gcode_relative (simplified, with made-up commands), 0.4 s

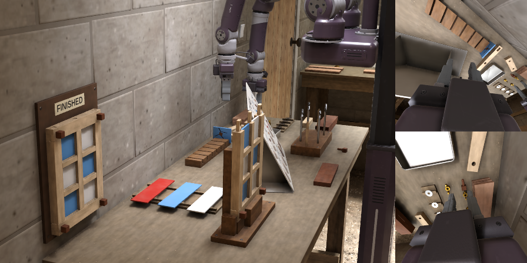R 419 -291 90, -1 1 -100, 100 0 -1, 30. L 416 97 221, -1 1 -100, 38 -92 -2, 40. Base. Camera -288 2177 710, 35 -90 -27, -93 -37 1

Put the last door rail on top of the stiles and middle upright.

T1 G91 G1 X1.0 Y-5.8 Z-20.8
T2 G91 G1 X1.7 Y-93.2 Z-51.5 A0.0 B-0.1 C-10.9 S40.2
